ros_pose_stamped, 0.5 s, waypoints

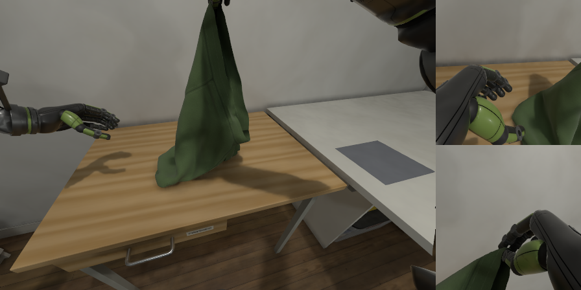R 562 -50 1258, 73 1 -69, 69 0 73, 0, tips 16 45 122, 23 54 125, 5 54 124, -12 49 122, -28 51 109. L 517 263 982, 10 -77 -63, -100 -7 -7, 58, tips 15 -10 124, 21 -83 125, 4 -83 125, -13 -84 121, -28 -86 110. Base. Head -6 38. Camera 107 -8 1211, 79 -9 -61, -11 -99 0
right_pose: {position: {x: 0.5617, y: -0.0501, z: 1.2583}, orientation: {x: 0.649, y: 0.651, z: 0.282, w: 0.277}}
right_gripper: {position: 0.0000}
right_thumb: {thumb_x: 0.0156, thumb_y: 0.0453, thumb_z: 0.1218}
right_index: {index_x: 0.0233, index_y: 0.0542, index_z: 0.1251}
right_middle: {middle_x: 0.0045, middle_y: 0.0542, middle_z: 0.1243}
right_ring: {ring_x: -0.0122, ring_y: 0.0494, ring_z: 0.1218}
right_little: {little_x: -0.0279, little_y: 0.0513, little_z: 0.1091}
left_pose: {position: {x: 0.5174, y: 0.2632, z: 0.9818}, orientation: {x: 0.649, y: -0.627, z: 0.336, w: 0.270}}
left_gripper: {position: 0.0580}
left_thumb: {thumb_x: 0.0149, thumb_y: -0.0104, thumb_z: 0.1244}
left_index: {index_x: 0.0215, index_y: -0.0835, index_z: 0.1251}
left_middle: {middle_x: 0.0037, middle_y: -0.0833, middle_z: 0.1254}
left_ring: {ring_x: -0.0127, ring_y: -0.0839, ring_z: 0.1214}
left_little: {little_x: -0.0280, little_y: -0.0860, little_z: 0.1096}
base: {forward: 0.0000, left: 0.0000, turn_left: 0.000}
head: {pan: -0.107, tilt: 0.655}

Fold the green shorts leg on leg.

right_pose: {position: {x: 0.5647, y: -0.0498, z: 1.2762}, orientation: {x: 0.644, y: 0.646, z: 0.291, w: 0.287}}
right_thumb: {thumb_x: 0.0189, thumb_y: 0.0677, thumb_z: 0.1099}
right_index: {index_x: 0.0201, index_y: 0.0386, index_z: 0.1179}
right_middle: {middle_x: 0.0048, middle_y: 0.0478, middle_z: 0.1213}
right_ring: {ring_x: -0.0122, ring_y: 0.0493, ring_z: 0.1218}
right_little: {little_x: -0.0278, little_y: 0.0512, little_z: 0.1091}
left_pose: {position: {x: 0.5191, y: 0.2651, z: 0.9758}, orientation: {x: 0.641, y: -0.614, z: 0.352, w: 0.296}}
left_gripper: {position: 0.0596}
left_thumb: {thumb_x: 0.0149, thumb_y: -0.0097, thumb_z: 0.1244}
left_index: {index_x: 0.0214, index_y: -0.0840, index_z: 0.1251}
left_middle: {middle_x: 0.0037, middle_y: -0.0839, middle_z: 0.1254}
left_ring: {ring_x: -0.0127, ring_y: -0.0841, ring_z: 0.1214}
left_little: {little_x: -0.0280, little_y: -0.0869, little_z: 0.1096}
